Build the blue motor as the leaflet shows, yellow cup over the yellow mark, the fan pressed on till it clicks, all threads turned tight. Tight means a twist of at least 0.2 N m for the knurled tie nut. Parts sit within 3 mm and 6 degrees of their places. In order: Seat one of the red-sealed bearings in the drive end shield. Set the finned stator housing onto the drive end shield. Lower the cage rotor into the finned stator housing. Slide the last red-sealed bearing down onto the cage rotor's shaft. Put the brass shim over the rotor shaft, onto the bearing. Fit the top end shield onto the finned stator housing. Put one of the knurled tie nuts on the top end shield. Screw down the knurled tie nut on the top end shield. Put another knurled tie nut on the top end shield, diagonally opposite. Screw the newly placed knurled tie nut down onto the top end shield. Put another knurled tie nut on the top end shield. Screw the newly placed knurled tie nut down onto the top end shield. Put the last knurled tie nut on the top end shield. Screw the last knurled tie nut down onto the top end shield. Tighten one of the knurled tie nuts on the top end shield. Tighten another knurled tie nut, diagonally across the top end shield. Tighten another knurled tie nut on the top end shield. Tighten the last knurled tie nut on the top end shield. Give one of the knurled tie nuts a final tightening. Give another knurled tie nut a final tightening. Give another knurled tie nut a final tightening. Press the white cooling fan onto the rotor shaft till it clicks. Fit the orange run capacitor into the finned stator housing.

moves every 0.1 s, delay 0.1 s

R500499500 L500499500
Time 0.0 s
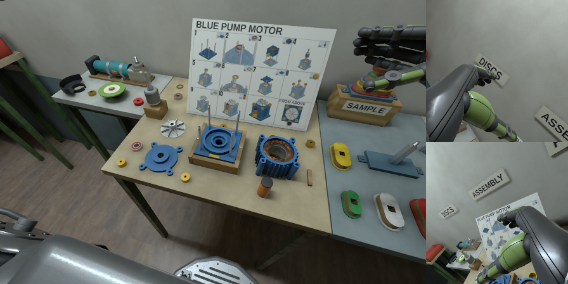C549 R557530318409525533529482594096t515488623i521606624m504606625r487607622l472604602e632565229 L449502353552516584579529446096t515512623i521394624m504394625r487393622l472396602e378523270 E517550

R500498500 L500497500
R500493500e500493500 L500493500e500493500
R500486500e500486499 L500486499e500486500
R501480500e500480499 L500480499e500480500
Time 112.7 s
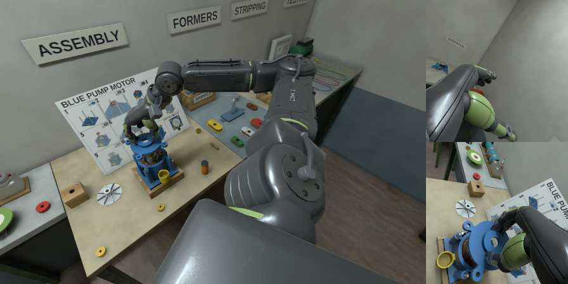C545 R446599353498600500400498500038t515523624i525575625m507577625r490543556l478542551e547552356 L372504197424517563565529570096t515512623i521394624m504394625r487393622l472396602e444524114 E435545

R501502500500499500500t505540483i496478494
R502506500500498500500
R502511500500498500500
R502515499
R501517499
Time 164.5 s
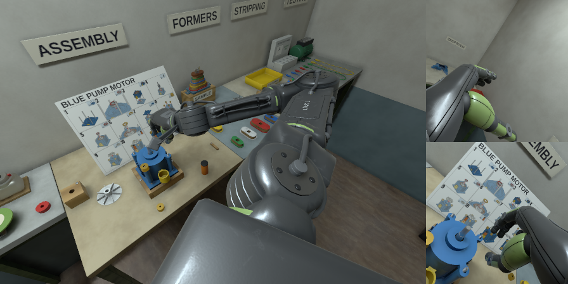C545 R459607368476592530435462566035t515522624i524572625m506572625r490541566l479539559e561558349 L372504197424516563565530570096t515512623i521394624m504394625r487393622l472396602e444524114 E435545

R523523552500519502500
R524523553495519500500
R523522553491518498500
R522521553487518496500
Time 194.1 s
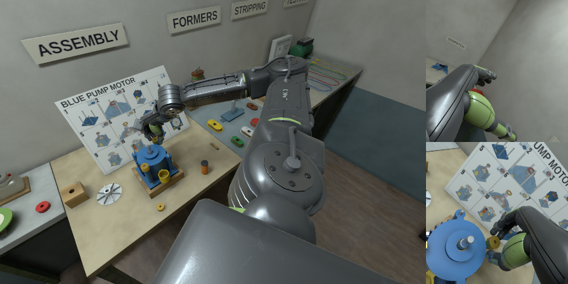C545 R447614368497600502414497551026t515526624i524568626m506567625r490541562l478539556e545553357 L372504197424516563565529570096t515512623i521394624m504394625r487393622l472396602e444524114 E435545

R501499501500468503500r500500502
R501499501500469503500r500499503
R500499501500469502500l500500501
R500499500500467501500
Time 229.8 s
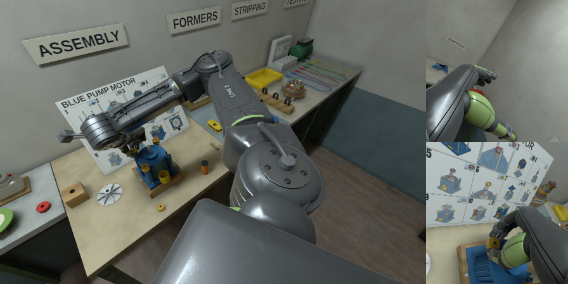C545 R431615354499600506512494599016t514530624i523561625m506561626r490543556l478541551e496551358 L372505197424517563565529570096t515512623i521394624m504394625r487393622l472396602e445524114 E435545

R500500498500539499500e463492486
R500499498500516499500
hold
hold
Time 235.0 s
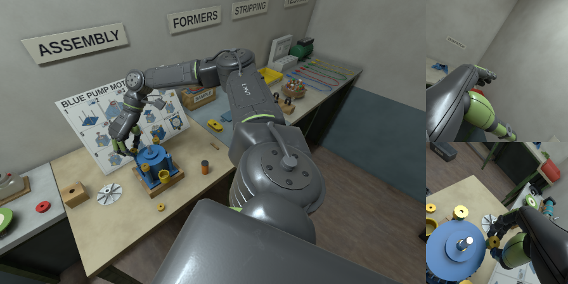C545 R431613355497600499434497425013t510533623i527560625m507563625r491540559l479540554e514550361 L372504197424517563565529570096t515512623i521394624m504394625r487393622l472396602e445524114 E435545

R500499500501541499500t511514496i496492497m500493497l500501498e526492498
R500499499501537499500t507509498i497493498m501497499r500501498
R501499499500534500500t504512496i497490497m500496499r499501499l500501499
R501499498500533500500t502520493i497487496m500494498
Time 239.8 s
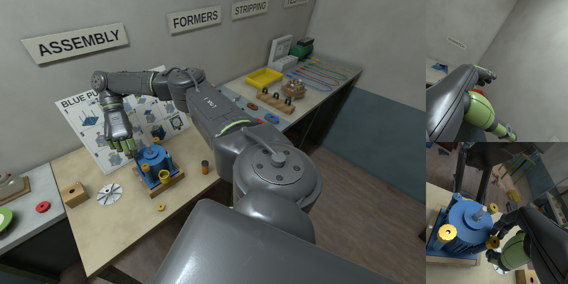C545 R431614354501600491557492418026t515527624i524568626m506567625r490540566l478540559e481557351 L373504197424517563565529570096t515512623i521394624m504394625r487393622l472396602e446523114 E435545

R501497500502451499500e471480483 Le500499500
R501497501501462499500 Le497502501
R502499501501480500500
hold
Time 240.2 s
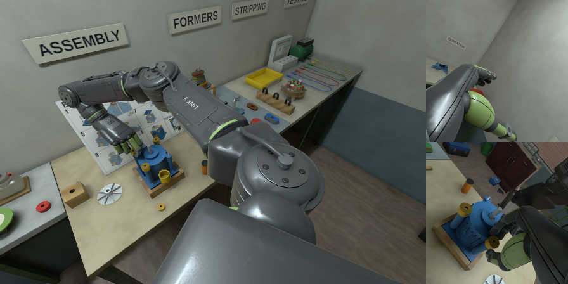C545 R431614354505600495591493459026t515527624i524568626m506567625r490540566l478540559e473551347 L373504197424517563565529570096t515512623i521394624m504394625r487393622l472396602e445524114 E435545

hold
hold
hold
R501499500500503500500t500503500i499494499m500496500
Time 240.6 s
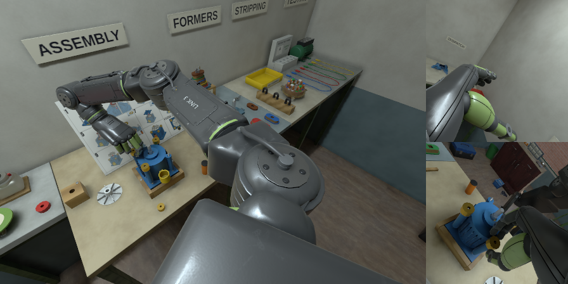C545 R431614354505600495591494460026t515527624i524568626m506567625r490540566l478540559e473551346 L373504197424517563565529570096t515512623i521394624m504394625r487393622l472396602e445524114 E435545

R501499500500507500500
R501499500500513500500t500503501i500494500m500496501
R501499500500520500500t499503500i500501500m500496500e503502503
R501499501500534500500t500508498i499495499m500496498
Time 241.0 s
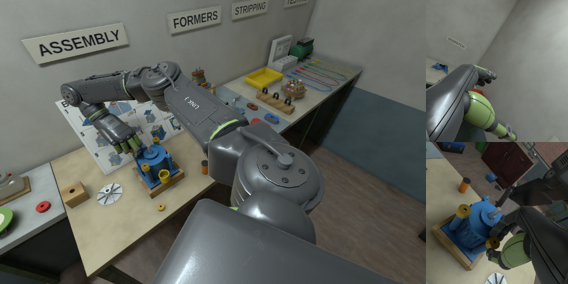C545 R431614354505600495584493447020t515529625i524564626m506564626r490540566l478540559e474552347 L373504197424517563565529570096t515512623i521394624m504394625r487393622l472396602e445524114 E435545

R501499501500548501500t504530488i497485494m499486493r500500498l501500498e524503515 Le500499500
R503500501500554501500t507543476i496475489m499478488r500500497
R503499501500555500500t508546472i496473487m499477487l501500497
R503498500501555500500m500480489r500500497e557495522
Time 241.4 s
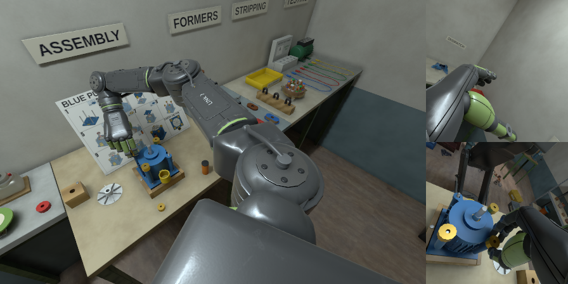C545 R431614355500600492530493405014t514533623i523564625m504560624r490540564l479540557e484553353 L373504197425517563565529570096t515512623i521394624m504394625r487393622l472396602e445524114 E435545

R503498499503555500500i496471487m500479489r500500497l500500498
R503498498505556499500t508541477i497473488m500480490l500500498
R503498498505555498500t507536481i497477491m499483491r500500497l500500498e558492506
R503499498503550499500t509529487i495482493m498486493l500501498
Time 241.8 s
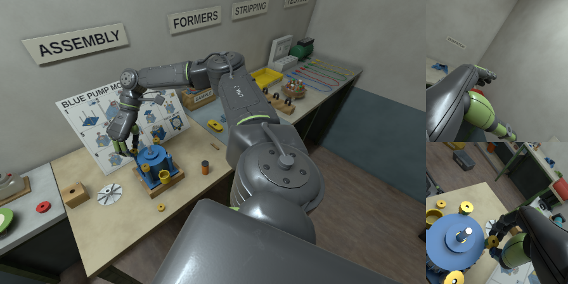C545 R431613355498600499441498419013t510533623i525562625m507561625r490540560l479540555e514550361 L373504197425517563565529570096t515512623i521394624m504394625r487393622l472396602e445524113 E435545

R503499498501545499500t511522491i496487495m499489495r500501497l500501498
R502499499501541499500t511514496i497490497m500494498r500501497l500501498e527492498
R502499498501536499500t510509498i498492498m500496499l500501498
R502499497501533500500t507511497r500501498l500501498
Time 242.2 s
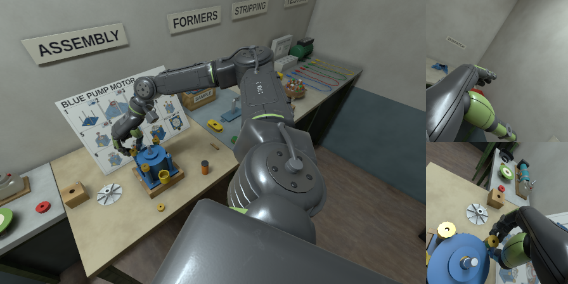C545 R431613355499600500405499469015t515531624i525564626m506560624r490541557l478541552e527547361 L372504197424517563565529570096t515512623i521394624m504394625r487393622l472396602e444524113 E435545

R502499496501532500500t505515495i497488496
R502499496500532500500t505521493i497485495m500494497r499502499
R501499496500532500500t506527489i497481493m500490495
R501499496501532500500t507532486i497479492m499488494
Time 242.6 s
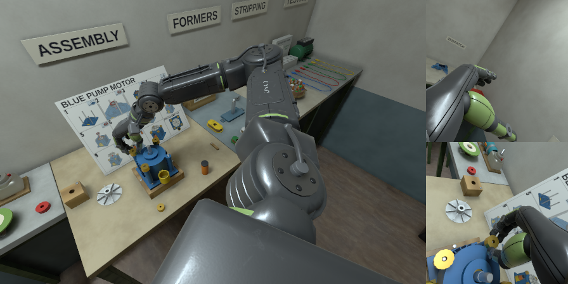C545 R431613355499600499401499511015t515531624i524564626m506560624r490542556l478542551e529547360 L372504197424517563565529570096t515512623i521394624m504394625r487393622l472396602e444524113 E435545

R500499496501535500500t507533485
R499499496501540500500
R499498496501544500500t507532486m500490495
R499499496502549501500t507529487i497480492m501491496e456492500
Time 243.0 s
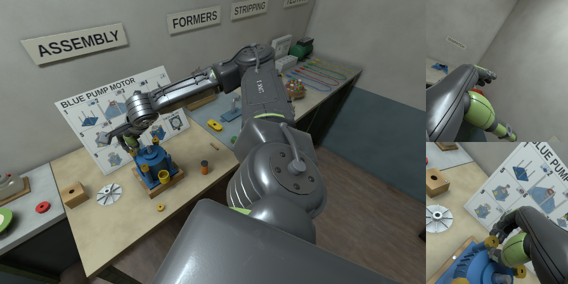C545 R431614355499600499422500562014t515532624i524564625m505559624r490543556l478542551e525547361 L372504197424516563565529570096t515512623i521394624m504394625r487393622l472396602e444524114 E435545

R498499497504553501500t506526489i497483494m501493497e445491497
R497499497505555501500t506524491i497485495m501494498
R497499497506556500500t506521492i497486495m500495498e436500487
R496499498504555499500t507520493m500496498
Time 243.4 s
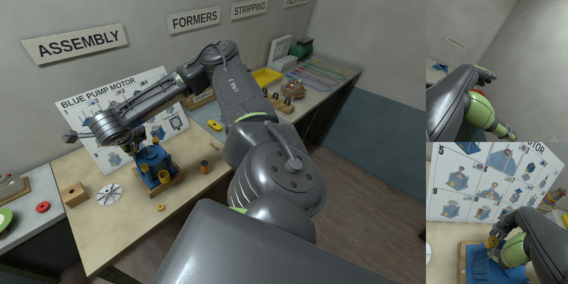C545 R432614354499600505500495600015t514532624i524563625m506559625r490543556l478542551e497545358 L372504197424516563565529570096t515512623i521394624m504394625r487393622l472396602e444524114 E435545

R496499499502550499500t507518494i497488496e454504484
R497499500502529500500t507517495i497487496m500496498e474504490
R498499501501510500500t507520493i497485495m500494497
Rt508524491i497482494m500491496
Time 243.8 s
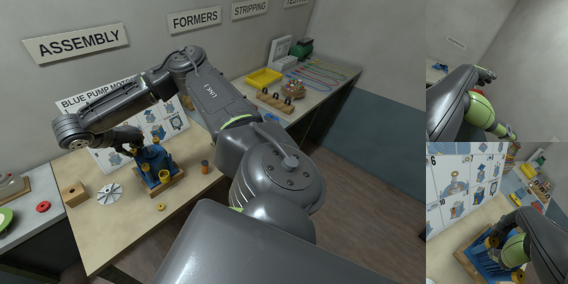C545 R432614354503600505545494589015t514532624i524564626m506560625r490543556l478542551e487546354 L372504197424516563565529570096t515512623i521394624m504394625r487393622l472396602e444524114 E435545

Rt508526490i497481493m500490496
R498499501501499500500t506520493i498486495m500493497
R498499501501496500500t501506498i500496499m500498499
R498499501500489500500t500499500i500501500m500502500
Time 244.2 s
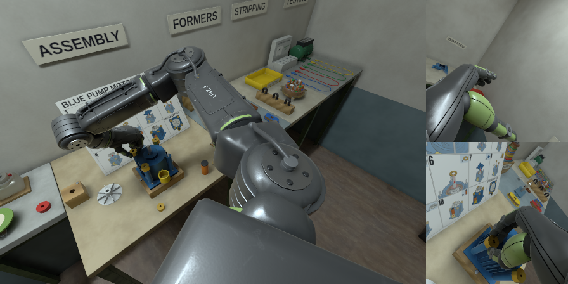C545 R432614354503600505546494589015t515532624i524564626m506560625r490543556l478542551e486547354 L372504197424516563565529570096t515512623i521394624m504394625r487393622l472396602e444524114 E435545

R499499502499470501500t500496500i500503500m500504500
R499499502499452501500t500496500i500504500m500504500e539492513
R500498501497443500500i500503500
R502498500496442499500
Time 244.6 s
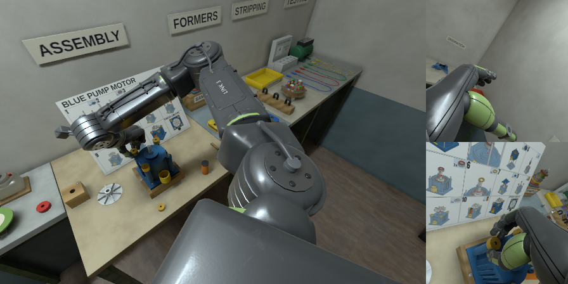C545 R431614354500600505496495600024t514527624i524568626m506565625r490543556l478542551e496545357 L372504197425517563565529570096t515512623i521394624m504394625r487393622l472396602e445524114 E435545

R503498500496443499500
R502498500497445499500e554504503
R501499500498451500500m500501500
R501499500500457501500
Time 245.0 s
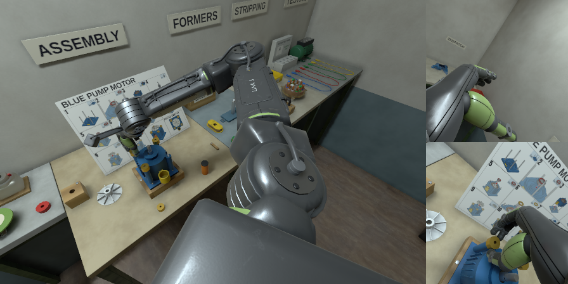C545 R431614354499600499419500558025t514527624i524569626m506565625r490543556l478542551e523546361 L372504197425516563565529570096t515512623i521394624m504394625r487393622l472396602e444524114 E435545

R501499500500461500500i500499500m500501500r500499502l500499501
R501499501500464500500
R500499501500467500500
R500499500500468500500m500501500r500498503l501499503
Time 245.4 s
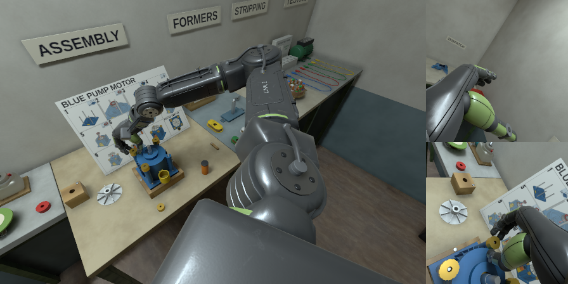C545 R431614354499600500401499514025t514527624i524568626m506566625r490542557l478541552e529547361 L372504197425517563565529570096t515512623i521394624m504394625r487393622l472396602e444524114 E435545

R500499500500468501500t501500501r500499506
R501499500500467501500l501499506e493510502
R501498499500466500500r500500504
R501499499500464500500l500499504e483516502 Le500500500
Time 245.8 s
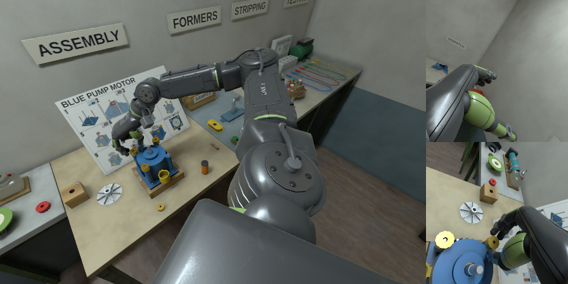C545 R431613355499600500408499461025t515527624i524568626m506567625r490540563l479539557e526550361 L372504197424517563565529570096t515512623i521394624m504394625r487393622l472396602e444524114 E435545

R500499499499458501500t500499500r500500502l500500502
R501501499498451502500r500500502
R499498500497446503500
R500499500496444502500
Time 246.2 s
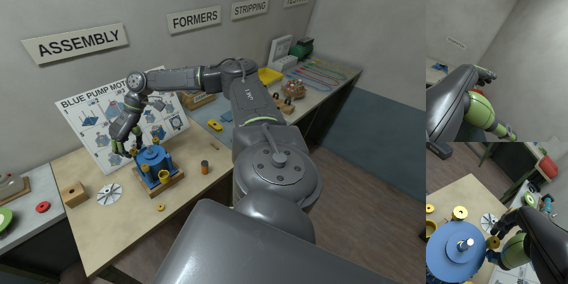C545 R431613355496600497456496411026t515526624i524568626m506567625r490540566l478539559e511556361 L372504197424517563565529570096t515512623i521394624m504394625r487393622l472396602e444524114 E435545

R500500499496443501500
R500499499498442500500e435502481
R500499499500442500500
R500498499501442500500e448493477
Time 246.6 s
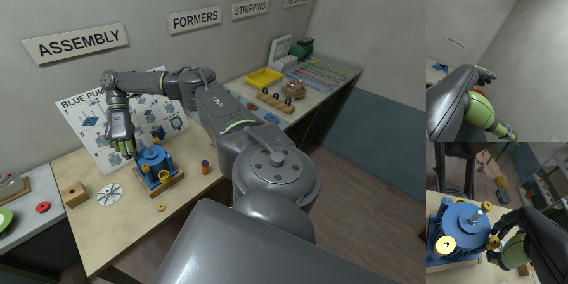C545 R431614354499600491528492404026t515526624i524568626m506567625r490540566l478539559e491559356 L373504197424517563565529570096t515512623i521394624m504394625r487393622l472396602e445524114 E435545

R500498499501445499500e458485478
R501497500502449499500e471478483
R501497501502462500500
R501498501501483500500
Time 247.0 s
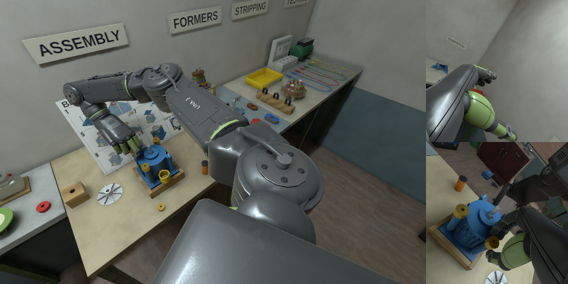C545 R431615354504600495590494456026t515526624i524568626m506567625r490540566l478539559e474552347 L373505197424516563565529570096t515512623i521394624m504394625r487393622l472396602e445525114 E435545

hold
hold
R502499501500500500500
hold
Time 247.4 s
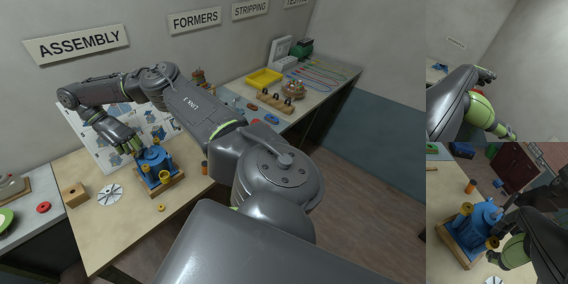C545 R431615354505600495591493459026t515526624i524568626m506567625r490540566l478539559e473552346 L373505197424517563565529570096t515512623i521394624m504394625r487393622l472396602e445525114 E435545

Rt500506500i500493500m500496501
R501499500500503500500
R501499500500508500500m500495500
R502500500500514500500t501511496i499493497m500495497
R502500500500521500500t504530487i497483493m500487493r500500497l501500498e505501504
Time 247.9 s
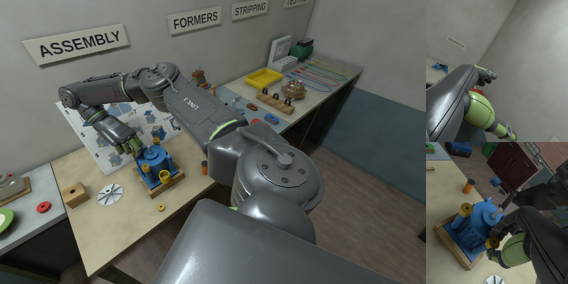C545 R431614354505600495589493454019t515529625i524564626m506564626r490540566l478539559e473552347 L373505197424516563565529570096t515512623i521394624m504394625r487393622l472396602e445525114 E435545

R502500501500536501500t506541479i496479490m499482490
R502499501501549501500t507541479i496479491r500500497l501500497
R502499500500554500500t508544475i496476489m499480489r500500497e539501520
R502499499500555500500t508543475i497475489l501500498
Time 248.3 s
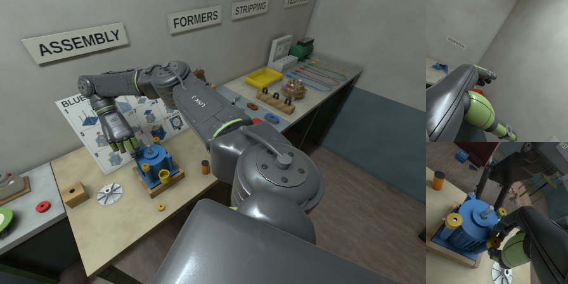C545 R431614355501600493555494417015t514532623i522563625m505562624r490540563l479539557e481553351 L373504197425517563565529570096t515512623i521394624m504394625r487393622l472396602e445524114 E435545

R501498499502555500500t507541477i499475489m502482491r500500497l500500498
R501498498503555500500t505539479i498476490m504486493r500500497l500500498e560493516 Le500499501
R504498497504554499500t508532484i490483493m503492496l500500498
R505498496504554498500t509523490i489486494m501493497r500501497l500501498
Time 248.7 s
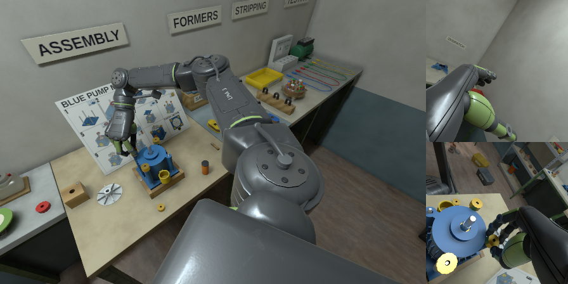C545 R431614355497600495476495403008t510536622i532560624m505558623r490540560l479539554e504551359 L373504197425517563565529570096t515512623i521394624m504394625r487393622l472396602e445524113 E435545

R504498496502549498500t509515495i491487495m501497499l500501498e544493501
R503498496501544498500t510510497i494488496m501500500l500501498e534491499
R503498496501540499500t510507498i496489497m501502501r500501499
R502499496501536499500l500501499
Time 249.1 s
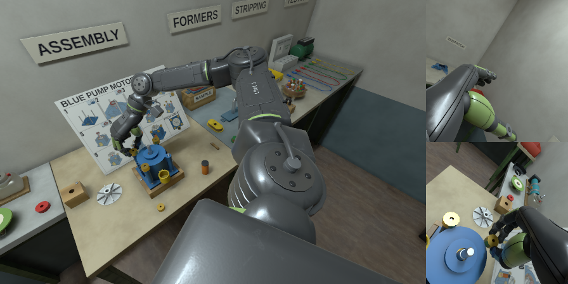C545 R431613355498600500412498452013t512534623i525565626m505559623r490541557l478541552e526548360 L373504197424517563565530570096t515512623i521394624m504394625r487393622l472396602e445524113 E435545

R502499495500533499500t508513496i497486495m501501501r500502499
R502499495500531499500t508522492i496481493m500496499
R501499496501531499500t509533485i496477491m500489495
R501499496501532499500t509536482i496475489m499487493
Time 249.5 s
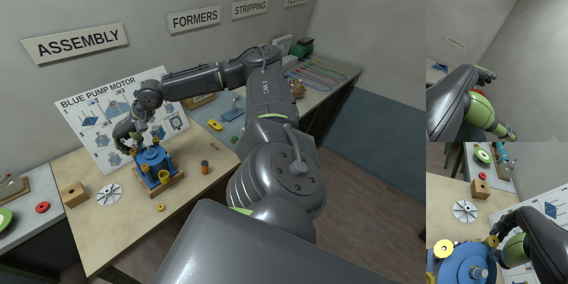C545 R431613355498600499400498500015t514532623i523564626m506560624r490543556l478541551e530547360 L373504197424517563565529570096t515512623i521394624m504394625r487393622l472396602e445524113 E435545

R500498496501533500500m500488494
R500498496501536500500
R499498497501540500500t508537481
R498498496501544500500t505536482e466493502
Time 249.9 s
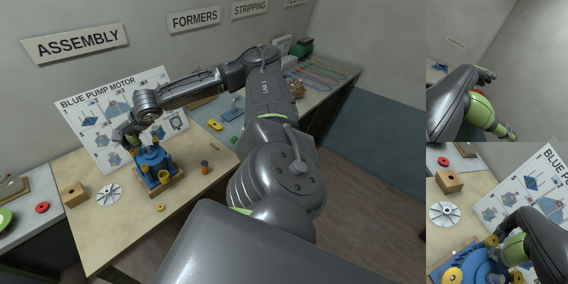C545 R432614354499600499410499543014t517533623i517565625m505559623r490543556l478541551e527547360 L372504197424517563565530570096t515512623i521394624m504394625r487393622l472396602e444524113 E435545

R497498496503549500500t503535482m500490495e452491500
R496498497505553501500t501534483m500491496e442492496
R496498497506555501500t501533484i504475490m500492496e438498492
R495498499506555500500t501532484e438501487
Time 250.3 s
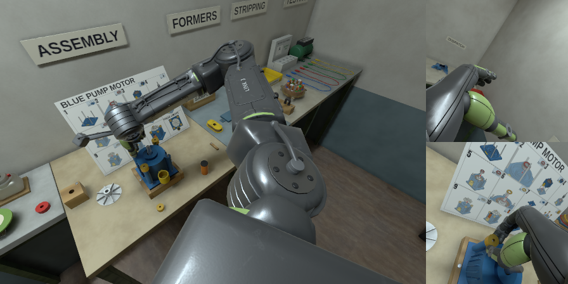C545 R432614354498600501461498592014t518533623i516565625m505558623r490543556l478541551e510545360 L372504197424516563565529570096t515512623i521394624m504394625r487393622l472396602e444524114 E435545

R495499500504555499500t501531485i502475490m501493496e443504484
R496498500503548499500t506527488i496481493m500493497e456506485
R497498501502528499500t511521492i494485495m500495498
R498497501t513516494i495486495m500495498
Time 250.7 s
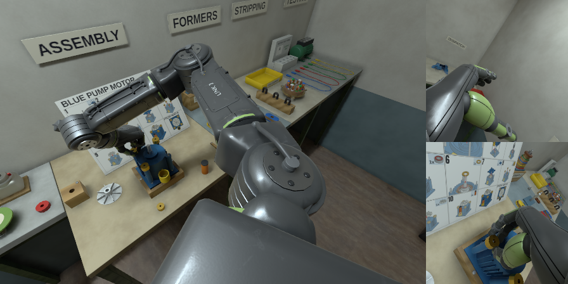C545 R432614353503600505543495590010t507536622i526563625m505560624r490543556l478541551e487546354 L372504197424517563565529570096t515512623i521394624m504394625r487393622l472396602e445524114 E435545

R499497501501501500500t513515495i497486495m501496498
Rt512514496m501497499
R498498502501499500500t507510497i498490497m500498499
R498498502501496500500t500503499i499498499m499500500
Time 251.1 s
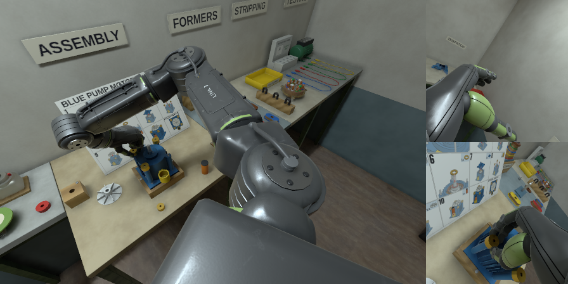C545 R432614353503600505546495589013t511534623i525564626m506560624r490543556l478541551e486546354 L372504197424516563565529570096t515512623i521394624m504394625r487393622l472396602e444524114 E435545

R498498502501487500500t498500499i499502500m499502500
R498498503500468501500t498497500i499503500m500504500
R499498503499451501500t500496500i500504500m500505500e540494513
R500497502498443500500i500503500
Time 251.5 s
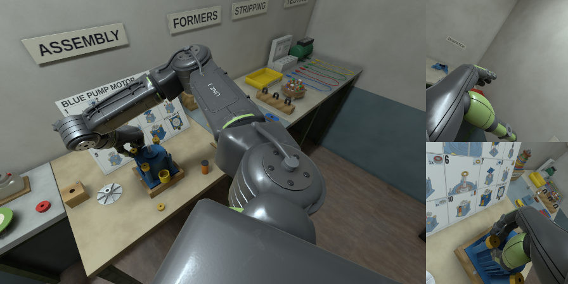C545 R432614354501600505524495597017t508532622i524567626m504562624r490543556l478541551e492546356 L372504197425517563565529570096t515512623i521394624m504394625r487393622l472396602e445524114 E435545

R502498501496442499500i500501500
R502499501496443499500e558502506
R502498501498446499500m500499500
R501498501499452500500t501499500r500500501l500500501
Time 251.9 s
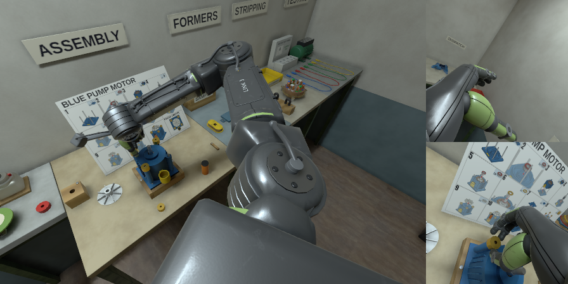C545 R431614354499600500443499582023t509529622i524569626m504565624r490543556l478541551e515545361 L372504197425517563565529570096t515512623i521394624m504394625r487393622l472396602e444524114 E435545

R500498501500458500500
R500499501500461500500t500499500
R501500501500464500500m501500500
R501499501500467501500
